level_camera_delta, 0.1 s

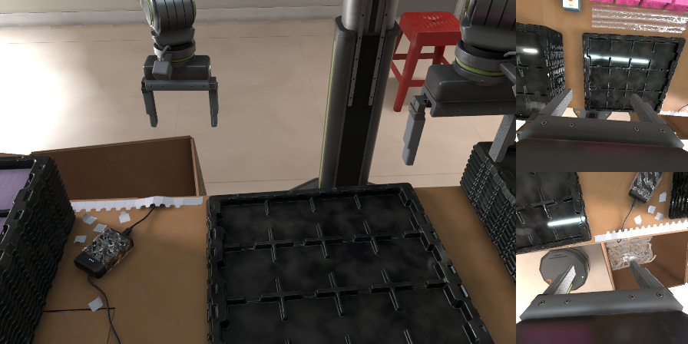R -143 481 724, 0 100 -2, -100 0 0, 103. L 261 376 483, 0 100 0, -100 0 -5, 110. Camera 665, 0 65 76, 100 0 0

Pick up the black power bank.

R474516468495514502483 L500500499500500500460
